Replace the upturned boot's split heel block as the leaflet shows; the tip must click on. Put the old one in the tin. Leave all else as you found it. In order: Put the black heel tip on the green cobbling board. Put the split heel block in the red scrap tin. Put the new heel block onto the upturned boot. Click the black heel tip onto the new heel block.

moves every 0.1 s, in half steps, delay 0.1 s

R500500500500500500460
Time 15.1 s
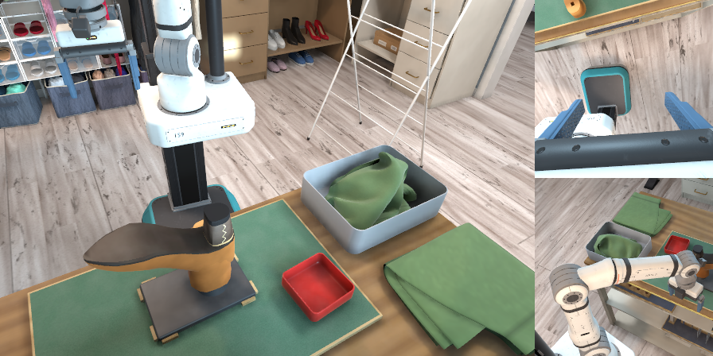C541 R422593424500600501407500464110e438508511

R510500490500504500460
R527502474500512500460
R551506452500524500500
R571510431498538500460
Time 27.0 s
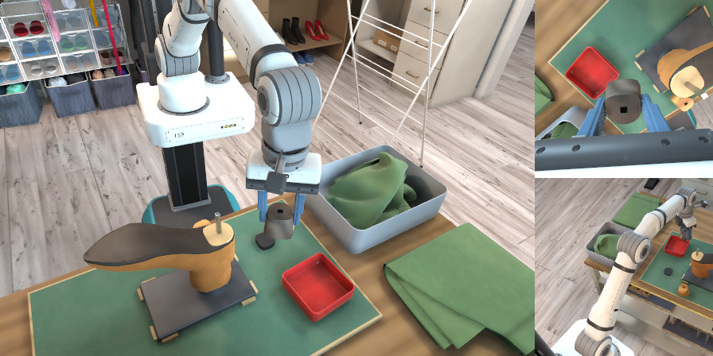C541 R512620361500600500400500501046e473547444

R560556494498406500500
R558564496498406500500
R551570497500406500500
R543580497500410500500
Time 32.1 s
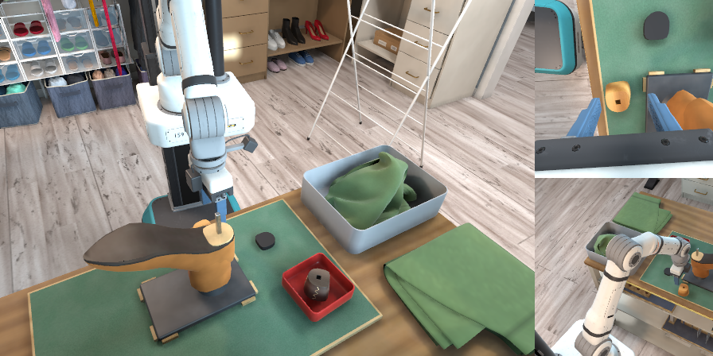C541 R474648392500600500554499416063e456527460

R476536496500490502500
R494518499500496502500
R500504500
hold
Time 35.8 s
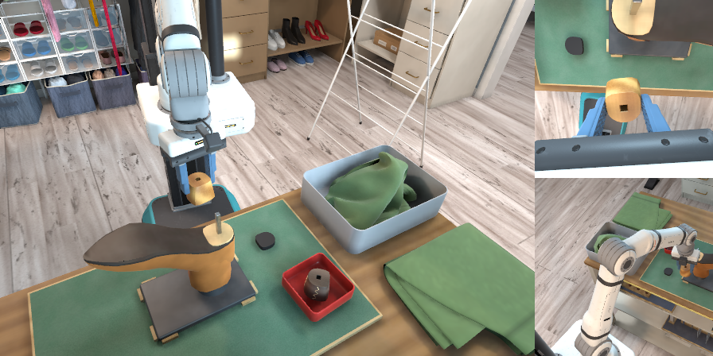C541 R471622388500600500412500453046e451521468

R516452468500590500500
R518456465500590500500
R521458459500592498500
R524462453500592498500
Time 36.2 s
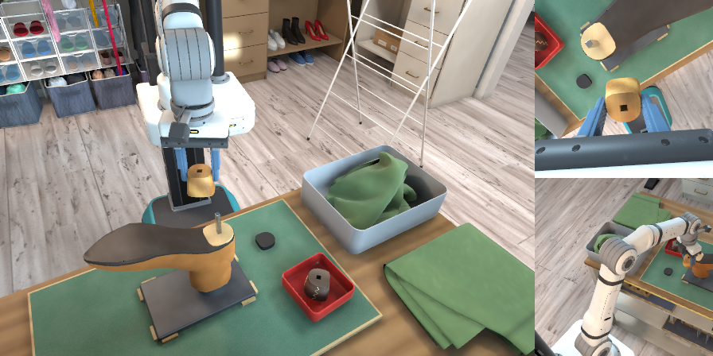C541 R474614382500600500400500506046e452522466

R527466446500592498500
R528478440500588500500
R531492434500584500500
R527508446500568500500
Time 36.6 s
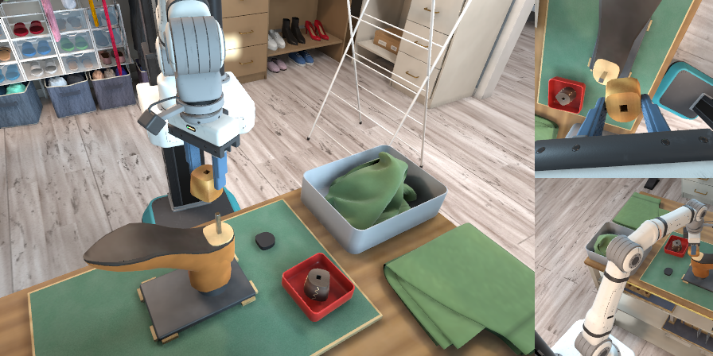C541 R479607371500600500423500564046e455528459

R518522467498544500500
R506522487498522500500
R500512498
hold
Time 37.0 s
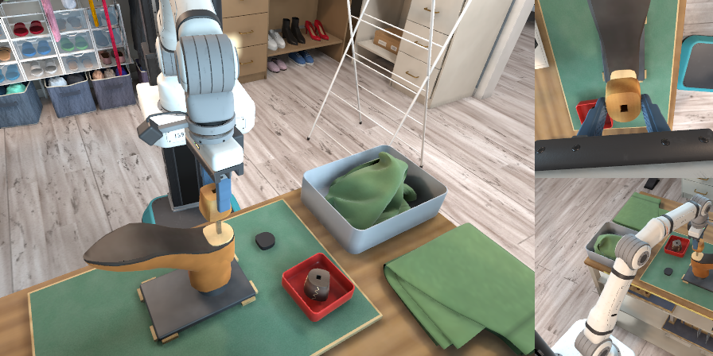C541 R483610364500600500450500587046e458534451

hold
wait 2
R500500500
R500502500500502500500
R500506500500504500500
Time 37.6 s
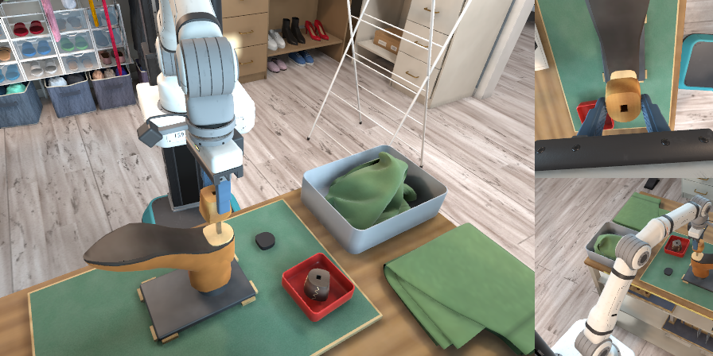C541 R483611364500600500450500587046e458534451

R500508500
R500510502
R500512502
R500512500
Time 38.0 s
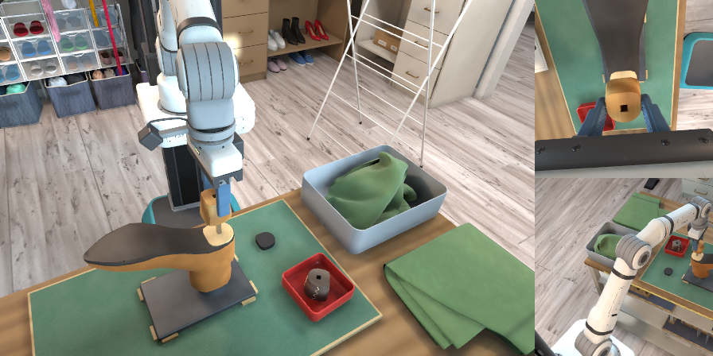C541 R483613364500600500452500588046e458534451

R500512500
R498516500
R498512500
R498512500
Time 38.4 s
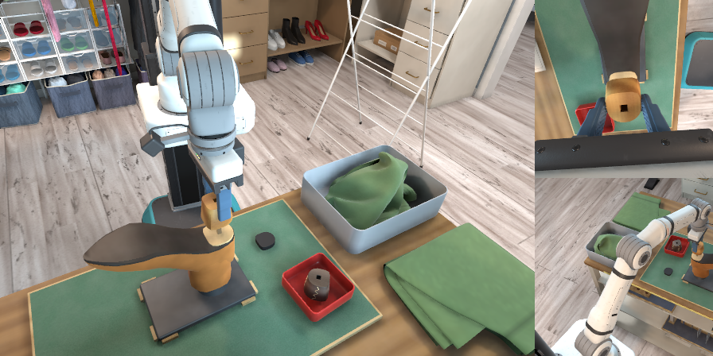C541 R483615364500600500452500588046e458535450

R498512500
R498512500
R498512500
R498512500
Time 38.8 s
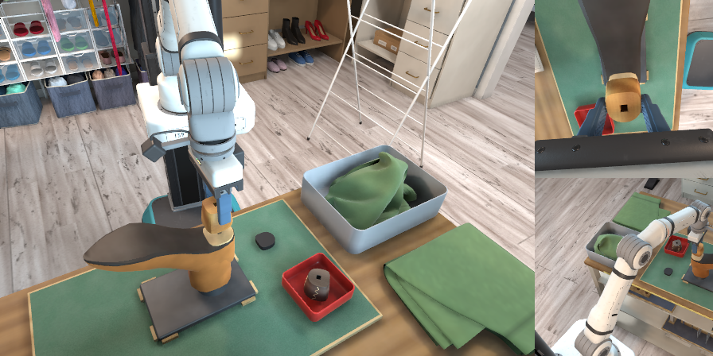C541 R483617364500600500452500588046e458535450

R498512500
R498512500
R498512500
R498512500
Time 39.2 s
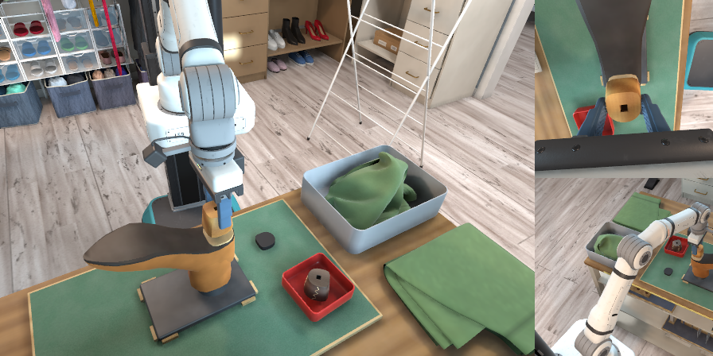C541 R483620364500600500452500588046e459536450

R498512500
R498512500
R498512500
R498512500
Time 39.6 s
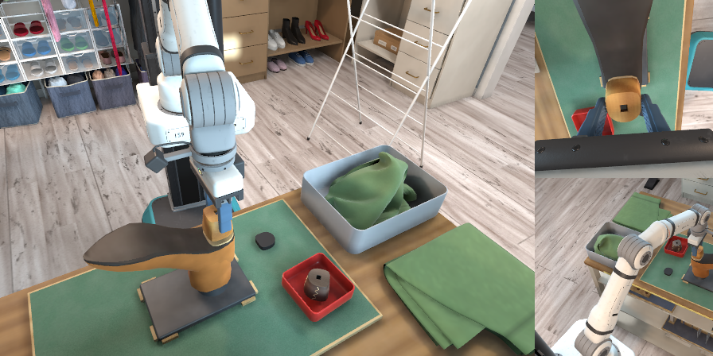C541 R483622364500600500452500588046e459536449

R498514500
R498514500
R498512500
hold
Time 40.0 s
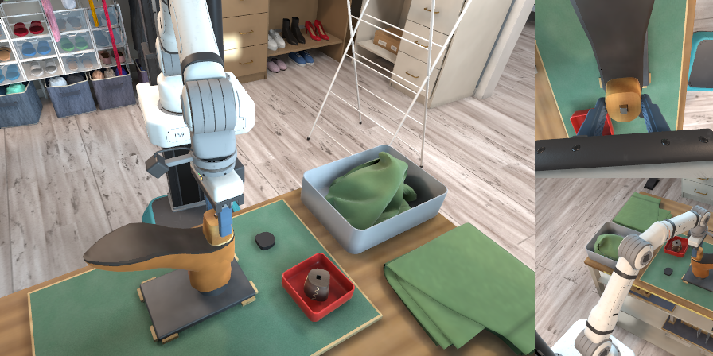C541 R483625364500600500452500588046e459537448

R498508500
hold
hold
R500500500
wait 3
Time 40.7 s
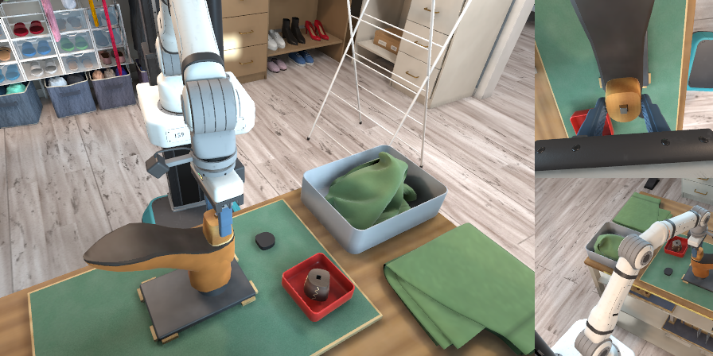C541 R483625364500600500452500588046e459537448

hold
hold
hold
hold
R500500500500500500512
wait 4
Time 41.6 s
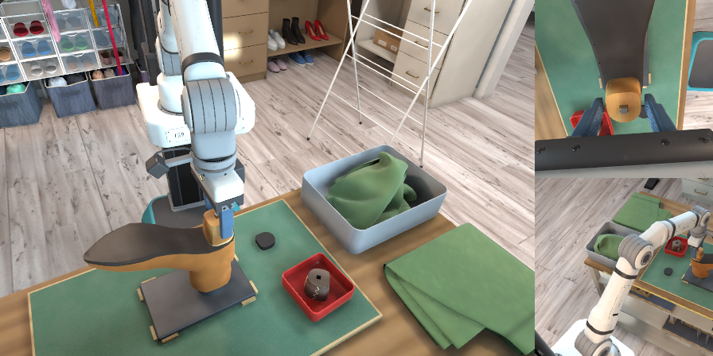C541 R483625364500600500452500588058e459537448

hold
R500494500
R500478500
R500462502
R503448507
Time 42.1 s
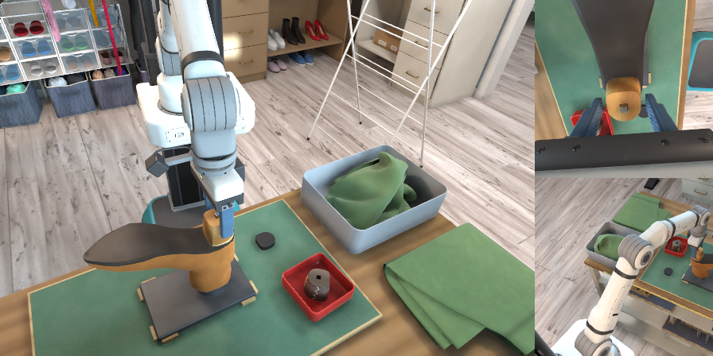C541 R483623364500600500452500588058e459536449

R511448516
R536468541
R556498566
R567536580500498500500
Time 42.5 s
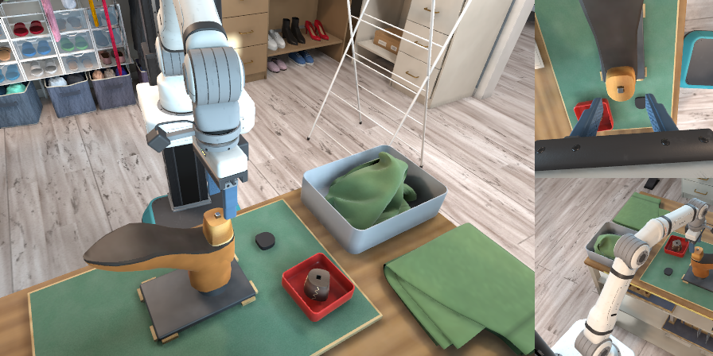C541 R486614367500600500452500588058e459533453

R566564578
R557590569
R547602557
R535616545
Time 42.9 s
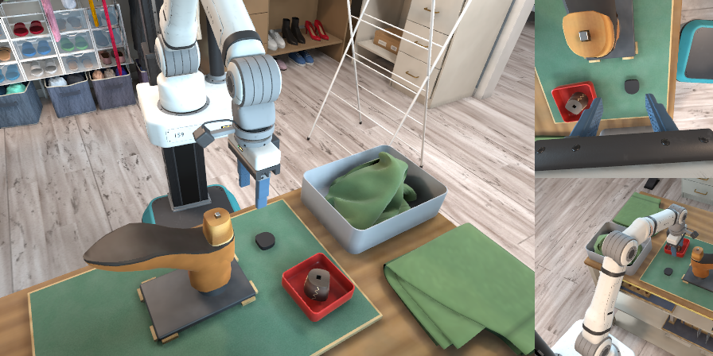C541 R499626383499600500451500587058e465529460

R527620533
R517616521500498498500
R510604514
R503578507
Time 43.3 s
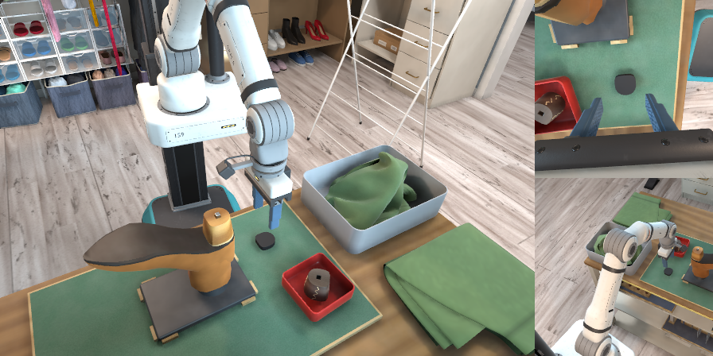C541 R505649390500600500451500587058e471534456

R502552502
R502522500
R500508500
hold
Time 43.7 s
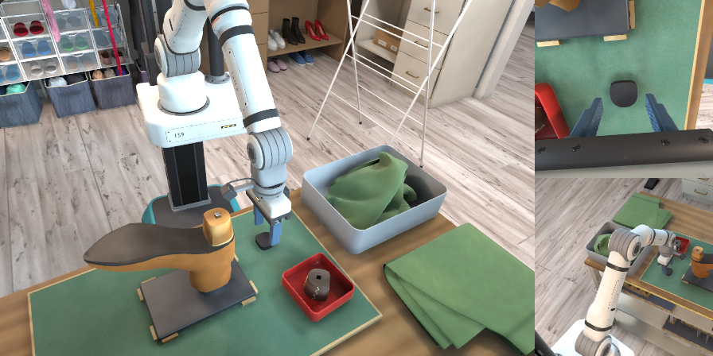C541 R505661391500600500450500587058e474540451

hold
R500500500
R500512502
R500528502
R500534500
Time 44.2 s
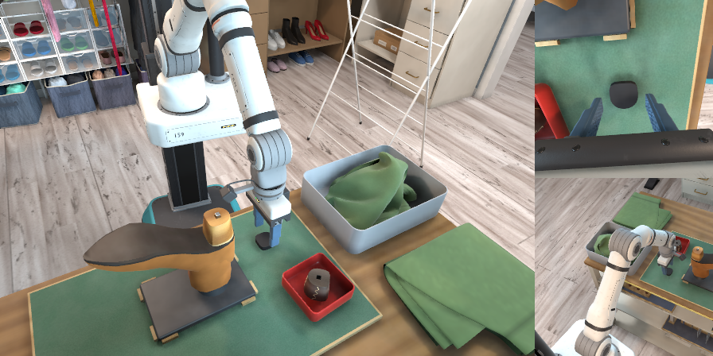C541 R505663391500600500450500587058e474540451

R500530500
R500516500
hold
hold
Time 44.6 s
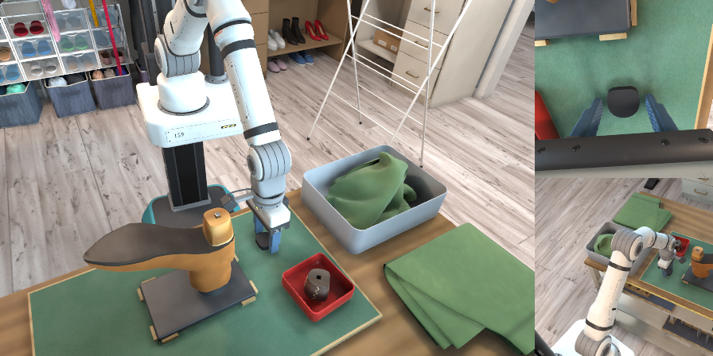C541 R505668391500600500450500587058e475543449

hold
R500500500500500500468
hold
hold
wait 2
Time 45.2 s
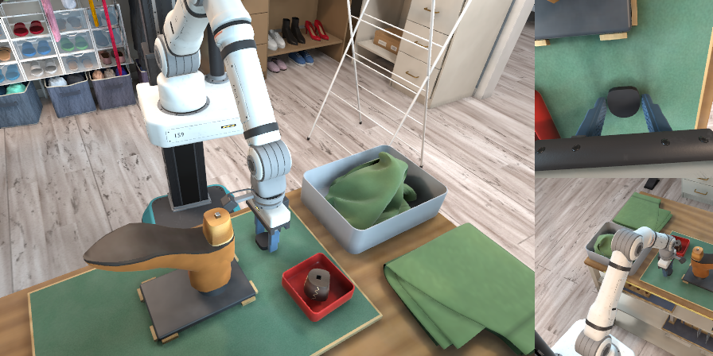C541 R506668391500600500450500587043e475543449

hold
R500488502
R500468502
R500438500
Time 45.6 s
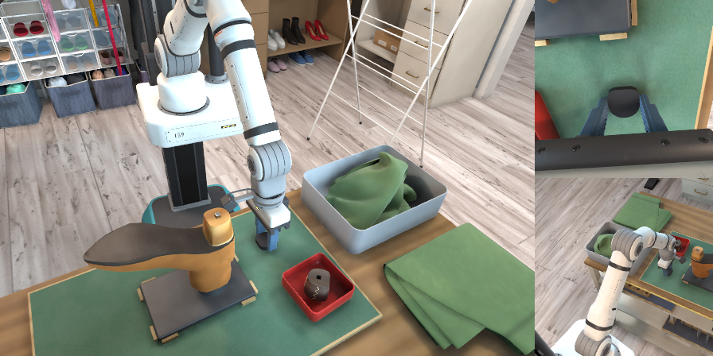C541 R505667391500600500450500587042e475543449

R498410498
R495390493
R490380488
R485378483
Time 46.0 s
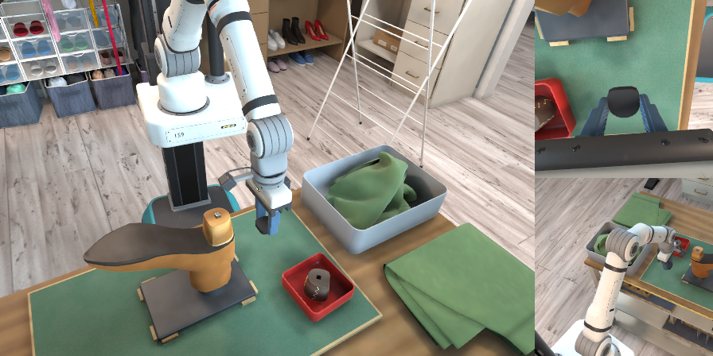C541 R505648390500600500450500587042e470533457

R478380476
R471386467
R463392455
R451406443
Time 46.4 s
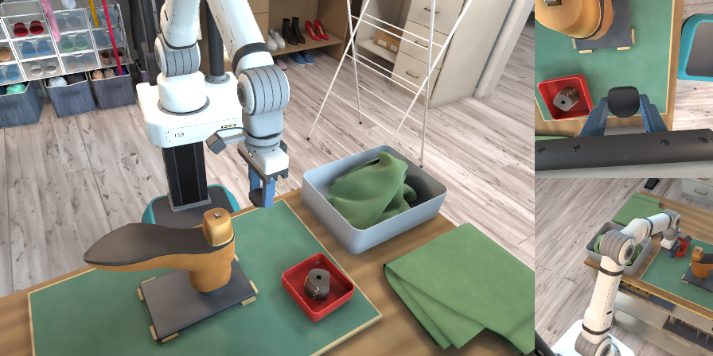C541 R501627385500600500450500587042e465528461

R441420429
R436450422
R436484422
R447514440
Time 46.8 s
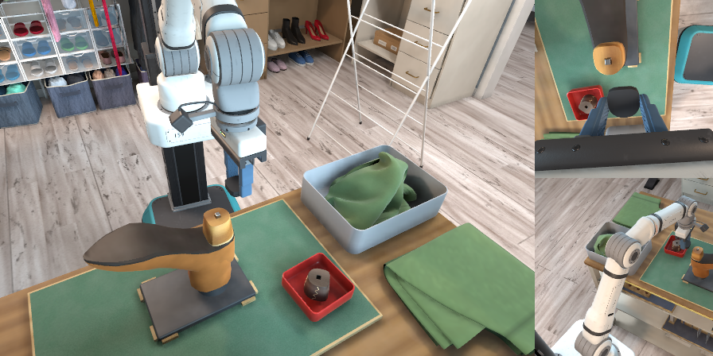C541 R490611372501600500450500587042e460530457

R470530464
R490528488
R498514498
hold
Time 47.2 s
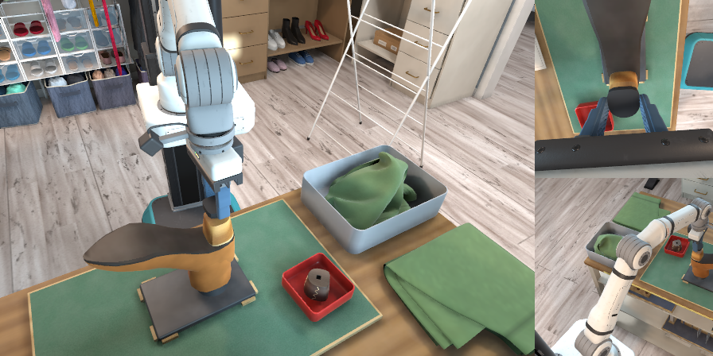C541 R483615364500600500450500587042e458535451

hold
hold
hold
R502502502500502500500
R502506502
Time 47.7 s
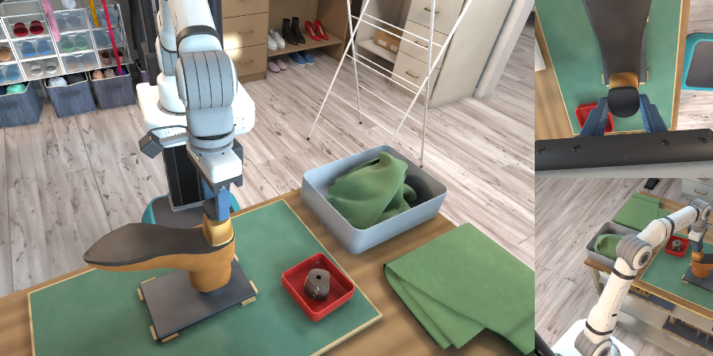C541 R483615364500600500450500587042e458535450

R502510500500502500500
R500512500
R500512500
R500512500
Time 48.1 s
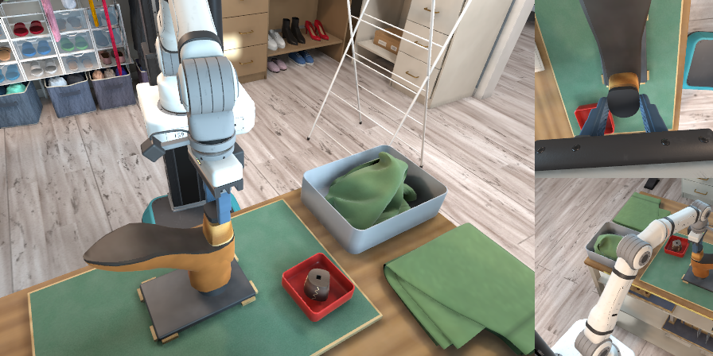C541 R483617364500600500451500587042e458535450

R500514500
R500516500
R500520500
R500524500
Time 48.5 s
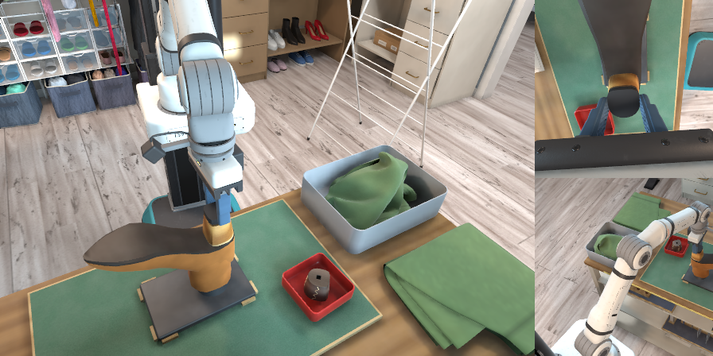C541 R483618364500600499451501587042e458535450

R500526500
R500524500
R500522500
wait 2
R500510500
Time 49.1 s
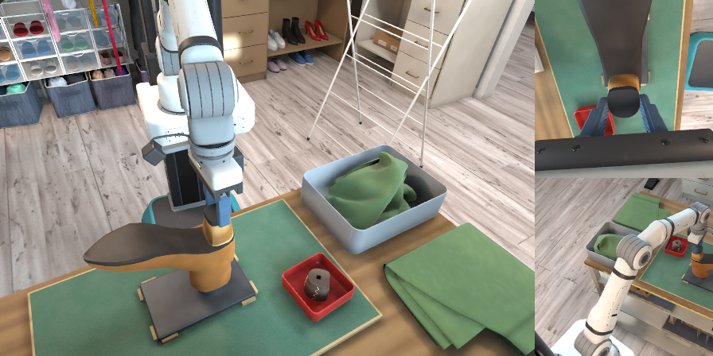C541 R483619364500600499451501587042e459535450

R500498500
R500496500
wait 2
R500496500500500500520
hold
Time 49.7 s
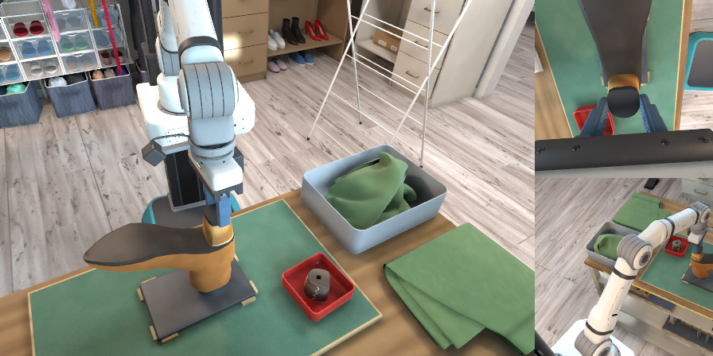C541 R483619364500600500451500587042e458535450

hold
hold
hold
hold
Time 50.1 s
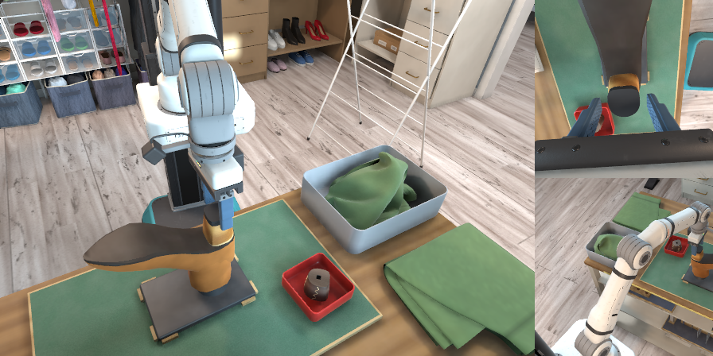C541 R483618364500600500451500587062e458535450

R500490502
R500474502
R499448504
R499426508
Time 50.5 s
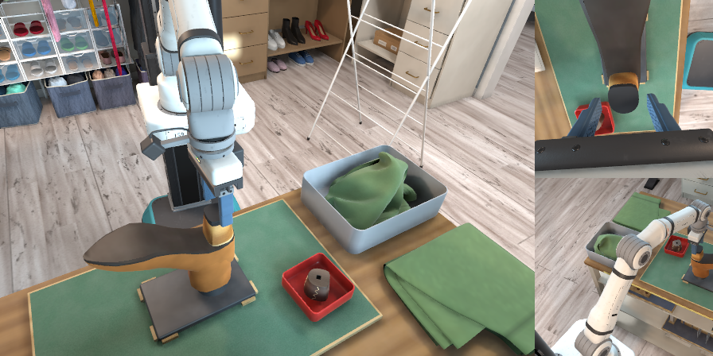C541 R483615364500600500451500587062e458535451

R494416525
R486414548
R480430568
R477450573
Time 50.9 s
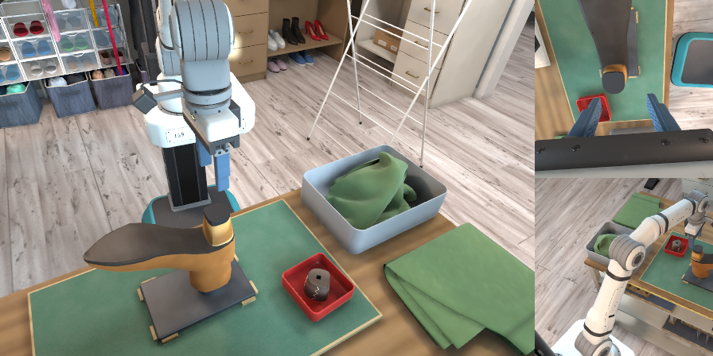C541 R481599370500600500451501587062e456529457

R481474564
R486488548
R491494529
R496498513
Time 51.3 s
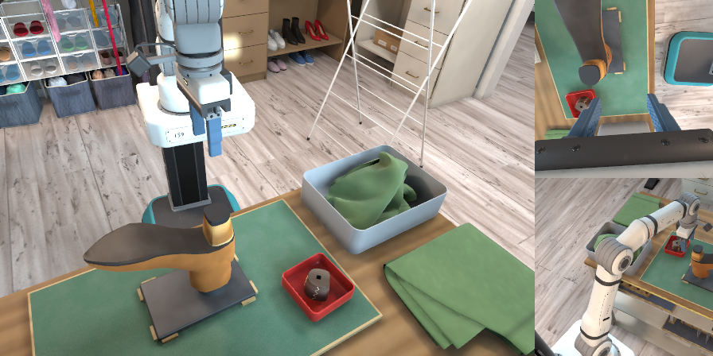C541 R478594382500600500451501587062e453520470

hold
hold
hold
hold
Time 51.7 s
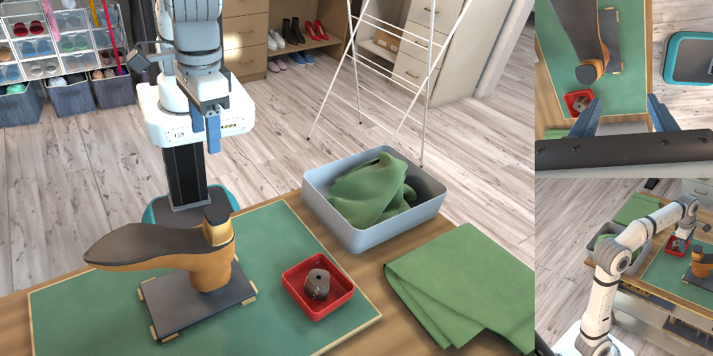C541 R478594383500600500451500587062e452519471

hold
hold
hold
hold
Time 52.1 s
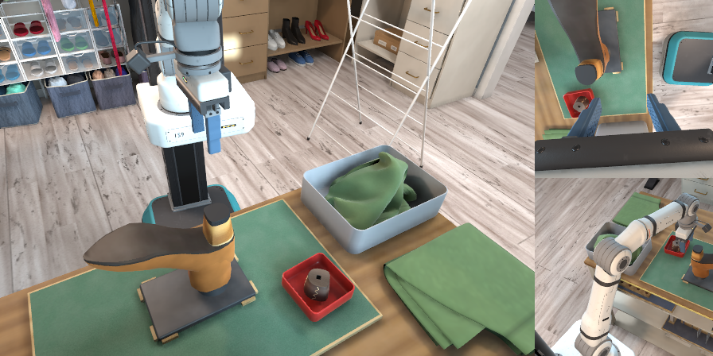C541 R478594383500600500451500587062e452520471

done
